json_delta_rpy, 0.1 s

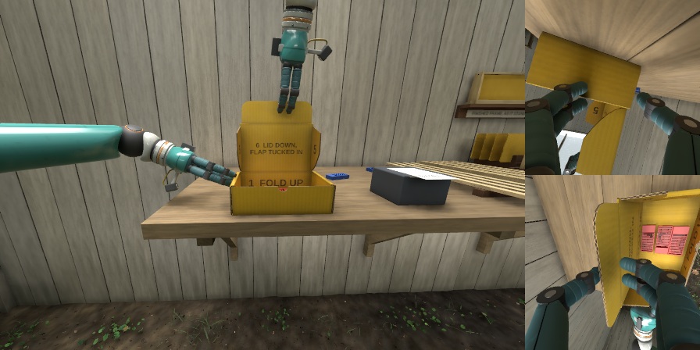R 672 -25 240, 37 11 -92, -92 -7 -37, 20, tips 0 -19 145, 12 17 147, -12 19 146. L 628 119 58, 15 -90 -40, 94 26 -23, 61, tips 0 39 146, 12 -38 147, -12 -40 146. Base. Head 3 14. Camera 192 5 173, 97 5 -24, 5 -100 0

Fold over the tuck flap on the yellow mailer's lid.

{"right": {"grip": 0.09, "index": {"index_x": 0.0, "index_y": -1.1, "index_z": -0.1}}, "left": {"position": {"x": 0.0, "y": 0.1, "z": -0.6}}}
